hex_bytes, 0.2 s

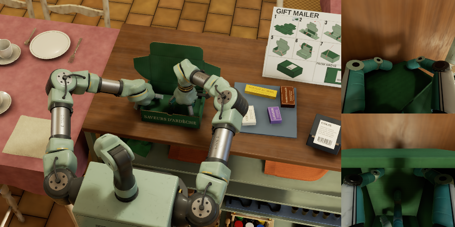R 23 1539 1210, 1 100 1, -65 1 -76, 69, tips 0 -42 146, 40 23 144, -35 19 144. L -134 1539 1292, 11 82 57, -37 -50 79, 37, tips 0 28 133, 21 -10 130, -24 -14 132. Base. Camera 1555, -2 79 61, 100 3 0

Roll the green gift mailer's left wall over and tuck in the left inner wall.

7F67F78098008008007468008008008008008008008008007B384572F89486E7F6A488008008008077EF806800800800800800800
